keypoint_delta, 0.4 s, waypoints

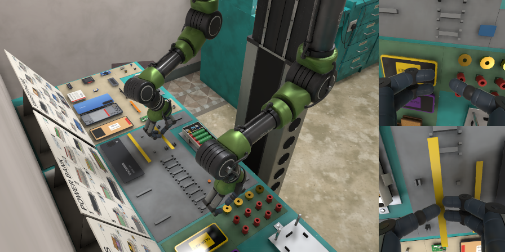R -95 812 852, -3 100 -2, -83 -3 -56, 3, tips 0 -11 129, 12 9 131, -12 9 131. L 107 787 526, -10 99 -7, 82 12 55, 20, tips 0 19 130, 12 -18 131, -12 -18 131. Base. Camera 1670, 1 67 74, 100 -2 0

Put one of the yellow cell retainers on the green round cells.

R644499486502500501509502506t500502499i500498499m500498499 L500500500503501502496500497t500501501i500499500m500499500 B500500500
